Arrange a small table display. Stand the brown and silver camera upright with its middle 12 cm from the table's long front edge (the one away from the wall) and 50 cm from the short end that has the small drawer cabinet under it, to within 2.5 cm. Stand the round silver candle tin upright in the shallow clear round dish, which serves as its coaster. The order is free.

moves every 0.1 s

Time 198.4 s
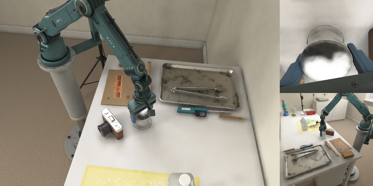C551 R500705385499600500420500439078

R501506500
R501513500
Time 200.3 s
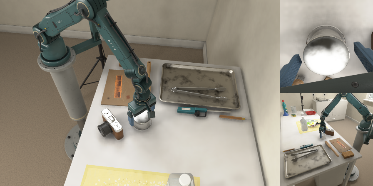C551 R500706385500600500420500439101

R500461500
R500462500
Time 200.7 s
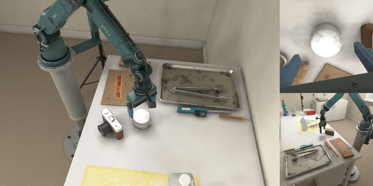C551 R500691385500600500420500439101

R500490500
hold
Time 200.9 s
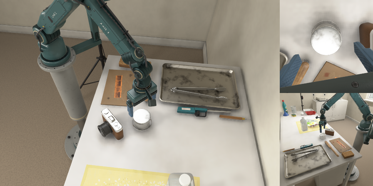C551 R500690385499600500420500439101

R501500500
hold
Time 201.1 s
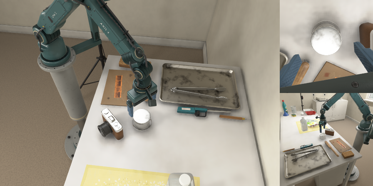C551 R500690385499600500420500439101

hold
hold
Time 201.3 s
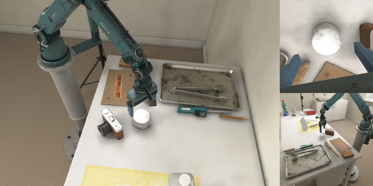C551 R500690385499600500420500439101

hold
hold
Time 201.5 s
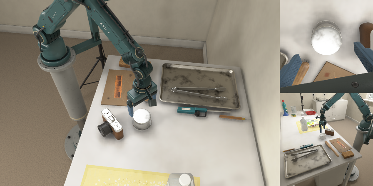C551 R500690385499600500420500439101

hold
hold
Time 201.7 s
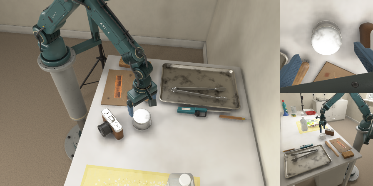C551 R500690385499600500420500439101

hold
hold
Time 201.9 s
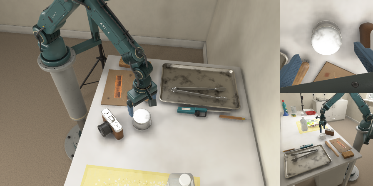C551 R500690385499600500420500439101

done
